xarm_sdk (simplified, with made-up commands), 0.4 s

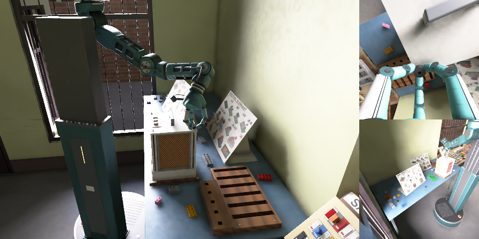R -65 -522 1057, -1 0 -100, 88 -47 0, 21, tips 0 -18 151, 17 10 151, -16 9 151. Base. Camera -1011 -713 1565, 86 23 -44, 26 -97 -1
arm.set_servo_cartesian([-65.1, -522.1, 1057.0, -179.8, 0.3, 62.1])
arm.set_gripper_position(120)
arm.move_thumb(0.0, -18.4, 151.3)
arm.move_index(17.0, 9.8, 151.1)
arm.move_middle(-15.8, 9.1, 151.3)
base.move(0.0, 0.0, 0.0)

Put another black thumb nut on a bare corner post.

arm.set_servo_cartesian([-65.0, -522.5, 1056.0, -179.8, 0.3, 52.7])
arm.set_gripper_position(37)
arm.move_thumb(1.0, -8.3, 146.4)
arm.move_index(2.2, -0.6, 142.3)
arm.move_middle(-0.8, 4.1, 144.3)
